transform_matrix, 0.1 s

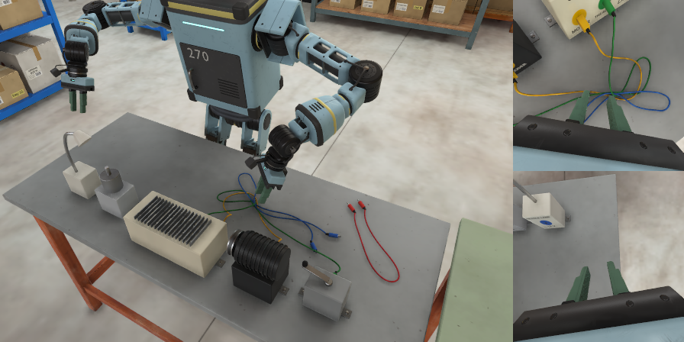R 412 -400 177, 41 7 -91, 17 -99 0, 32. L 414 390 95, 23 -24 -94, -74 -68 0, 32. Base. Camera 1131 793 911, -65 -38 -66, -49 87 -1
right matrix: 0.896 0.171 0.411 0.412 0.155 -0.985 0.073 -0.400 0.417 -0.002 -0.909 0.177; gripper: 0.032
left matrix: 0.637 -0.737 0.227 0.414 -0.695 -0.676 -0.245 0.390 0.334 -0.002 -0.943 0.095; gripper: 0.032
base: 0.000 0.000 0.000

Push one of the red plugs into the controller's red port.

right matrix: 0.896 0.171 0.410 0.412 0.155 -0.985 0.073 -0.400 0.417 -0.001 -0.909 0.177
left matrix: 0.513 -0.839 0.183 0.394 -0.791 -0.545 -0.279 0.420 0.334 -0.002 -0.943 0.093
